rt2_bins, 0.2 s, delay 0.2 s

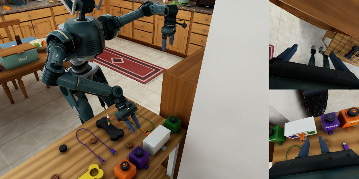R 587 -285 101, 64 -11 -76, -17 -98 0, 32. L 526 207 364, 0 0 -100, 0 -100 0, 110. Base. Camera 951 -886 820, -43 70 -56, 85 52 0

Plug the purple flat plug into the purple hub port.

0 111 101 124 128 128 128 181 128 128 128 128 128 128 0 128 128 128
